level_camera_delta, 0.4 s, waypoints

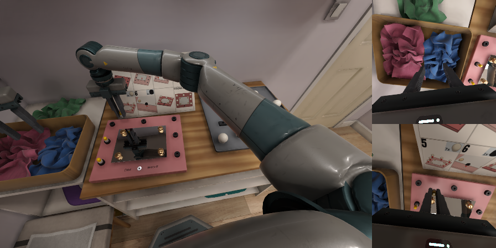R -296 465 461, 1 100 -1, 99 -1 13, 13. L -568 413 313, 0 100 0, 90 0 43, 60. Base. Head -19 49. Camera 568, 0 76 65, 100 0 0

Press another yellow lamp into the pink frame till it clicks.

R435524497501500501487 L500500500
